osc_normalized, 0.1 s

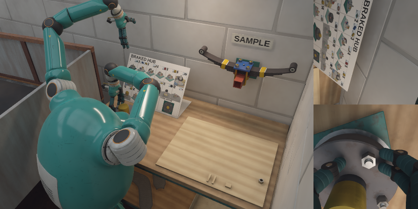R 298 245 117, 0 -1 -100, 92 40 0, 46, tips 0 -37 146, 12 27 147, -12 25 147. L 518 355 439, 48 10 -87, 76 44 47, 126, tips 0 86 138, 12 -85 140, -12 -86 139. Base. Camera -316 -777 1010, 53 60 -61, 73 -68 -4

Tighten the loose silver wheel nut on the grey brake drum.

[0.000, 0.000, 0.000, 0.000, 0.000, 0.000, 0.49, 0.000, 0.019, 0.000, 0.000, 0.000, 0.000, 0.000, 0.000, 0.000, 0.000, 0.000, 0.000, 0.000, 0.000, 0.000, -1.00, 0.000, 0.000, 0.000, 0.000, 0.000, 0.000, 0.000, 0.000, 0.000, 0.000, 0.000, 0.000]
